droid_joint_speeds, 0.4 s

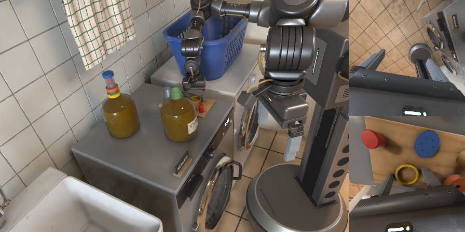R joints 101 38 -124 108 -61 0 -93, 490 -295 27, 0 1 -100, 94 -34 0, 75. L joints -24 147 30 87 -84 50 117, 479 435 421, 0 0 -100, 0 -100 0, 110. Torso joints 748. Base. Camera 736 831 857, -9 -78 -63, -97 20 -12

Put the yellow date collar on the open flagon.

[0.00, 0.00, 0.00, 0.00, 0.00, 0.00, 0.00, 0.58, 0.00, 0.00, 0.00, 0.00, 0.00, 0.00, 0.00, 0.00, 0.000, 0.000, 0.000, 0.000]
